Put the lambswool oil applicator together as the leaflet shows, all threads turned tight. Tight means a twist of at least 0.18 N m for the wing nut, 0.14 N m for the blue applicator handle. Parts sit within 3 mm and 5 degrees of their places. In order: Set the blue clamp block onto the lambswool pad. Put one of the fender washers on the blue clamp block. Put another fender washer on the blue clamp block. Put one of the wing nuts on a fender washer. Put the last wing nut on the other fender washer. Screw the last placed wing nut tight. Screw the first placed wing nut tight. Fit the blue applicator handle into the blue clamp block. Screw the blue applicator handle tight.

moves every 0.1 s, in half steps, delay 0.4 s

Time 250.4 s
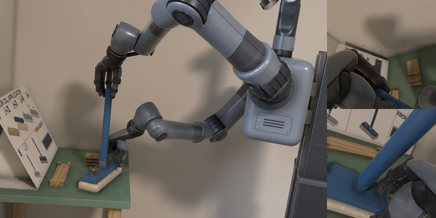C511 R472614578496600500413497548022t517520623i526573625m506544575r487540567e564584623 L463550572500600500551500414013t522473624i524444625m506444625r487450621e516481475

Ri500499500 L494504501501548498500
L494504501498548499500
L494504501498548499500t497474490i499509496m500517492e480526525
L496504502500548497500t499474490i500503500m500523490r500502500
Ri500497500 L496504505500548497500t499476491i499507498m500522490r500501500
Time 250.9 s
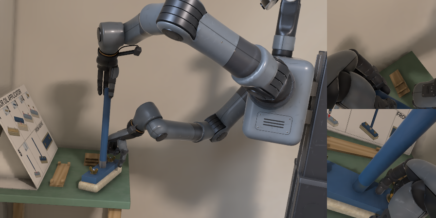C511 R472614578496600500413496548022t517520623i526574625m506544575r487540567e564584623 L463550572499600500510501401008t520470623i524450622m506440626r487450621e511490475

Ri500496500 L495504503498548499500
L495504503498548499500
L495504503498548499500t502472489i499509496m500516493r500501500e484518544
Ri499495500 L496504505500546500500r500505498
Ri499494500 L493504502500546500500t504475490i499512495m500509497
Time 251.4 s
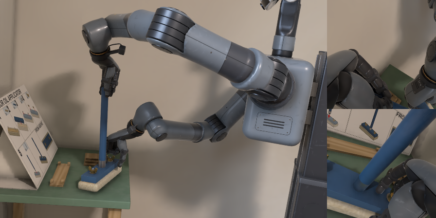C511 R472613578496600500413496549023t517520623i526575625m506544575r487540567e564584623 L463550572499600500467500406002t518467623i523457621m506442627r487451621e505498481

Ri499493499 L493504499498548499500t504477490i499514494
L494504501498548499500t504476489i499515493m500507497
Ri499492499 L495504503497548500500t504475489i499516492m500508497e495506556
Ri499491500 L496504505497548500500i499511493m500503497r500497500
Ri499490500 L496504505498548499500t504474488
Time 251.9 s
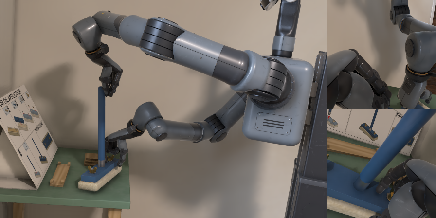C511 R472613578495600500413496548023t517520623i526576625m506544575r487540567e564584623 L463550572499600501430501429000t516462622i523454624m506454623r488455620e502503493

L496504505498548499500t504473488r500497500
R506530505i499489499 L498504506497538500500
Ri499488498 L498504506497520500500t504476489
hold
Ri499487498
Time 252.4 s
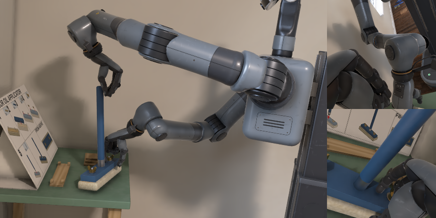C511 R472613578495600500413496549023t517520623i526576625m506544575r487540567e564584623 L463550571500600502406500465000t516460622i524452623m506453623r487453620e501506506

L496502502500500500500i499514493
Ri499487498 Lt504478489i499513494m500505497
Ri499486498
Lt503479489i499512494
Ri499486498 Lm500504498
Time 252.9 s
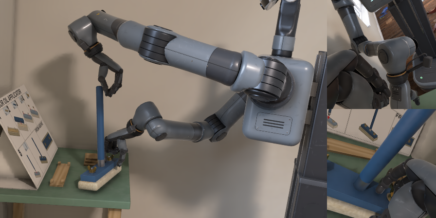C511 R471613578495600500413496548023t517520623i526575625m506544575r487540567e564584623 L463550572500600502404500473000t516459622i524451623m506452623r487452619e501506509

Ri499485498 Lt503482490i499511494m500503498r500499500
Lt501495496i500499499m500494501r499491501
Lt500515500i501485502m500482502r499484502
Ri498485497 Lt499526502i502474504m500478503r498475502
Lt499529503i502480502m500485501r498481501
R510530503i498483497 Lt499524502i501486500m500488500
Lt500517501
Li500497499
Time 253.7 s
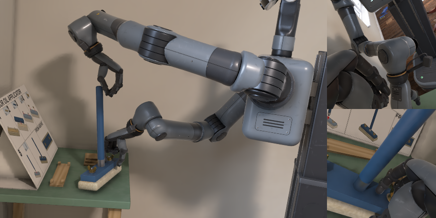C511 R471613578495600500412496548023t517520623i526575625m506544575r487540567e564584623 L463550572500600502404500474004t517462620i525442625m506440625r486440621e501506508

R509530502i498483496 Lt499506500i500500499
Lt498502500m500500499
Lt498500501i500501500
Lt497499501
Lt497498501
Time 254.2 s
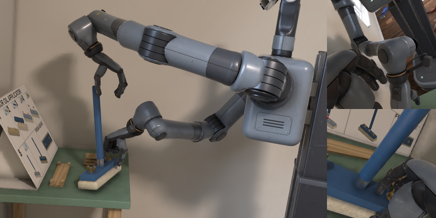C511 R471613579495600500413495548022t517520623i526574625m506544575r487540567e564584623 L463550572500600502404500474048t518488623i526423625m506424625r485425621e501506508

R508528499 Lt497498500i500501499m500501500
L496500505t496498500
Ri499487498 L496484505
Ri499488498 L496468505
L497458503t495501499
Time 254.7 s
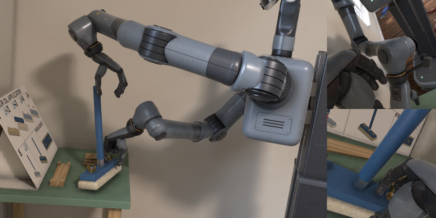C511 R471613579496600500413496549021t517520623i526571624m506544575r487540567e564584623 L463550572499600502404500473043t519484624i526424625m506424624r485425621e501506508

Ri499491499 L497460503t494502499
Ri499492499 L497478503
Lt495504500
Ri500502501 Lt501501500
R504520501i500506502 Lt503500500
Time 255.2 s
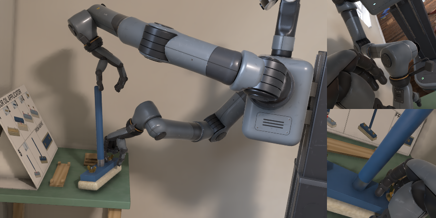C511 R471613579496600500413496549019t517520623i525569624m506544575r487540567e564584623 L463543572500600502404500473038t519479624i526425624m506425624r485425621e501503510

Ri501510503 Lt503499500
R504522501i501512503
Ri501514503 L497502500
Ri501516503 L497502500
Ri501518504 L496502499
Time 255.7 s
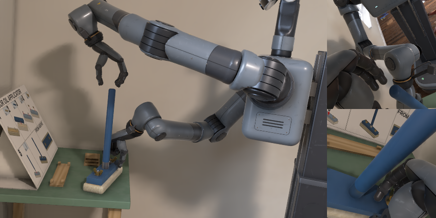C511 R472614578498600500413498549015t517520623i525559622m506544575r487540567e564584623 L463541572500600502404500473040t516482623i526425624m506425624r485425621e501503510

Ri502520504 L496502499
Ri502522504
Ri502523503 Li500499500r500502499
Ri502525503 L490516502498500499500i500500501r500503499
Ri502525503 L489534504497500497500t501492499i500503500m500502500r500503500
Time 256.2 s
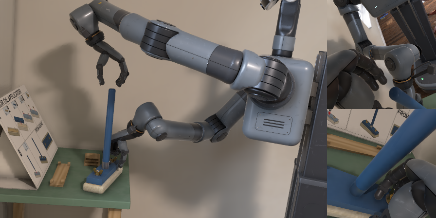C511 R473614578498600499413498548016t517520623i525562622m506544575r487540567e565584623 L464541572499600501404500473040t516482623i526425624m506425624r485425621e501503510

Ri502524502 L491548505t500497500i500502500e498514506
Ri502523501 L492550504t500495500i500503500
Ri502522501 L492536501t501486497i499509498m500504499
L493518499t500498500i500501500m500501500
Lt500505501
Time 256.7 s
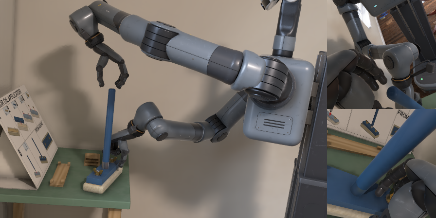C511 R473614578497600499412498548020t517520623i526570624m506544575r487540567e565584623 L464545572500600500404500473035t517478623i526426625m506426624r485428621e501505511

Ri501514500 Li500497501
Ri501511500
Ri501509500
Ri501507500 L492506504i500501500
Ri500505501 L489506504
